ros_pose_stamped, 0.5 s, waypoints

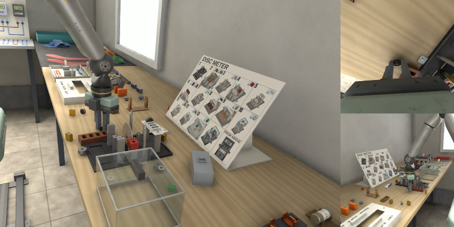R 434 -60 21, 0 0 -100, 54 -84 0, 21. Base. Camera 229 -834 414, 49 79 -38, 87 -49 10
pose: {position: {x: 0.4342, y: -0.0601, z: 0.0208}, orientation: {x: 0.960, y: 0.279, z: 0.000, w: 0.000}}
gripper: {position: 0.0205}
base: {forward: 0.0000, left: 0.0000, turn_left: 0.000}

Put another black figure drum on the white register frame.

pose: {position: {x: 0.4420, y: -0.0690, z: 0.0629}, orientation: {x: 0.951, y: 0.308, z: 0.000, w: 0.000}}
gripper: {position: 0.0114}
base: {forward: 0.0000, left: -0.0001, turn_left: 0.000}
